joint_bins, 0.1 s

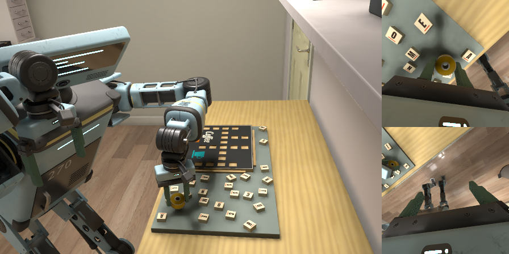R joints 163 50 -87 114 -51 109 -109, 367 -228 1135, 0 0 -100, 0 -100 0, 110. L joints 125 25 -95 107 93 -86 35, 459 65 859, -2 0 -100, -73 -68 1, 45. Torso joints 340. Base. Camera 929 -628 1505, -45 78 -44, 88 47 -7

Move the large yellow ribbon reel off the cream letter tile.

128 128 128 128 128 128 128 255 125 132 128 132 118 137 130 86 128 128 128 128
